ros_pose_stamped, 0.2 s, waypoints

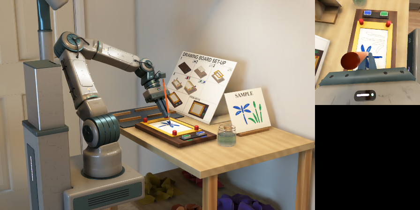R 414 111 70, 15 -57 -81, -97 -25 0, 6. Base. Camera -645 -1563 631, 50 83 -25, 85 -52 -1
pose: {position: {x: 0.4143, y: 0.1109, z: 0.0699}, orientation: {x: 0.751, y: -0.584, z: 0.245, w: 0.190}}
gripper: {position: 0.0062}
base: {forward: 0.0000, left: 0.0000, turn_left: 0.000}

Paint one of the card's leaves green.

pose: {position: {x: 0.4149, y: 0.1118, z: 0.0748}, orientation: {x: 0.752, y: -0.584, z: 0.243, w: 0.187}}
gripper: {position: 0.0000}
base: {forward: 0.0001, left: 0.0001, turn_left: 0.000}
